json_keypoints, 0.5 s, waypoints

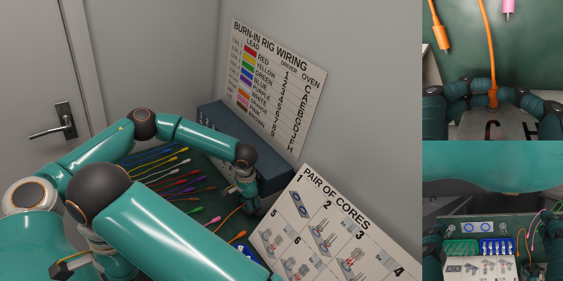R 196 -63 326, 1 0 -100, 0 100 0, 126, tips 0 -75 146, 12 74 147, -12 74 147. L 637 139 34, 14 -4 -99, 6 100 -3, 5, tips 0 12 128, 12 -8 129, -12 -10 130. Base. Camera 169 -317 840, 43 63 -64, 85 -52 6
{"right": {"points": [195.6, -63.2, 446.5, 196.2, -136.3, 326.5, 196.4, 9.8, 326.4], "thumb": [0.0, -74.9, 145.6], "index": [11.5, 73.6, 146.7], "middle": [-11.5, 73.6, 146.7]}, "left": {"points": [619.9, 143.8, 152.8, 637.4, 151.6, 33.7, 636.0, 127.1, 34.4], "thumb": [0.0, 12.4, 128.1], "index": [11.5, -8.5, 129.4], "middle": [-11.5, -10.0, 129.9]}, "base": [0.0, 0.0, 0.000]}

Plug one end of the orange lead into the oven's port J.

{"right": {"points": [196.7, -63.3, 446.2, 197.2, -136.4, 326.3, 197.4, 9.7, 326.2]}, "left": {"points": [633.6, 143.8, 153.8, 651.8, 149.3, 34.9, 650.6, 129.4, 35.5], "thumb": [0.0, -0.7, 119.7], "index": [11.5, 1.8, 123.6], "middle": [-11.5, 2.2, 122.9]}, "base": [0.1, 0.1, 0.000]}
